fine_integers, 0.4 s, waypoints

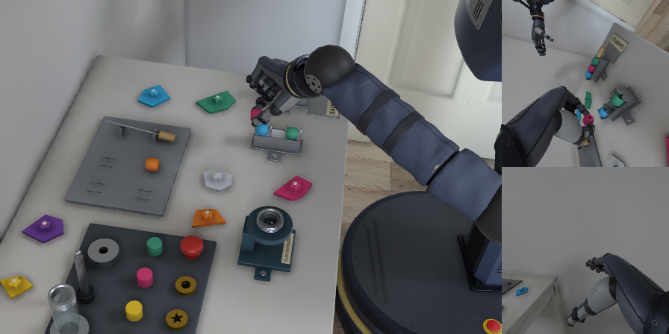R 544 -224 168, 47 64 -61, 88 -26 40, 96, tips 15 -12 123, 21 106 124, 4 106 125, -13 107 122, -28 104 102. L 521 231 76, 55 0 -84, 0 100 0, 8, tips 16 -29 124, 16 -59 126, 7 -45 63, -10 -43 56, -22 -42 51. Camera 559 1165 866, -2 -71 -70, -100 -1 5
54369,-22392,16818,-19891,-17845,-12773,9600,1494,-1202,12307,2111,10564,12424,394,10632,12533,-1255,10667,12163,-2815,10435,10223,52090,23143,7632,56,25628,14,836,1556,-2864,12418,1560,-5929,12561,678,-4471,6279,-1009,-4326,5577,-2180,-4172,5126

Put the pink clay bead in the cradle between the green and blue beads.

54346,-22376,16845,-19928,-17827,-12784,9600,1492,-1200,12307,2112,10562,12425,393,10631,12533,-1256,10666,12164,-2815,10434,10224,48028,22768,6735,1673,25646,-491,0,1657,-4263,12018,1760,-4529,12061,675,-4453,6294,-1022,-4357,5549,-2128,-4118,5194
